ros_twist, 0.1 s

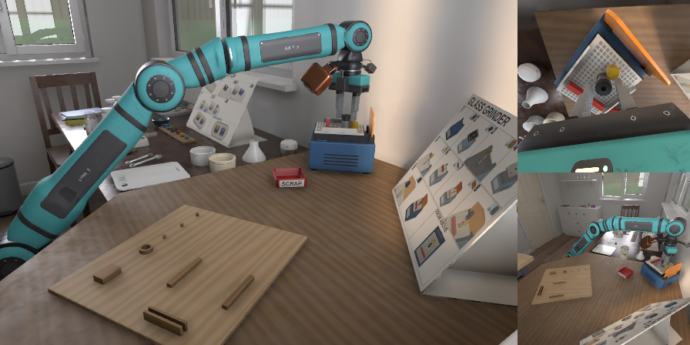R 894 454 161, 0 0 -100, 83 -55 0, 39. Base. Camera 884 -707 414, -21 91 -36, 98 22 0

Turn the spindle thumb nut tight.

twist: {linear: {x: 0.003, y: 0.002, z: 0.063}, angular: {x: 0.00, y: 0.00, z: 0.00}}
gripper: {position: 0.039}
cmd_vel: {linear: {x: 0.000, y: 0.000}, angular: {z: 0.00}}
